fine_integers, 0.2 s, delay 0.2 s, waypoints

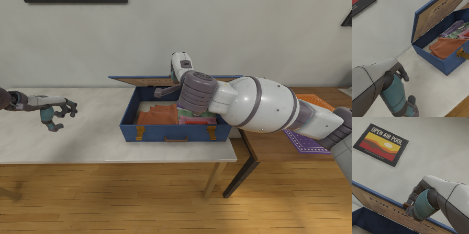R 723 4 398, 71 17 -68, 69 0 72, 4, tips 20 47 153, 29 71 153, 5 72 154. L 610 484 232, 1 0 -100, -99 14 -1, 30, tips 24 -23 134, 24 -93 136, 9 -54 93. Base. Head 0 43. Camera 200 -1 642, 73 0 -68, 0 -100 0
72259,359,39812,17280,18570,9245,410,2047,4654,15269,2901,7054,15314,539,7155,15374,61047,48406,23162,-20549,23727,-86,3009,2387,-2322,13438,2447,-9323,13595,856,-5417,9277,0,0,0,0,7498

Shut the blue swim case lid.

70475,541,35795,17277,18541,9256,49,2385,5583,15006,3001,6846,15312,561,6873,15283,61143,48525,23077,-20417,23887,-136,2962,2388,-2330,13440,2448,-9331,13601,857,-5416,9256,17,7,0,0,7492
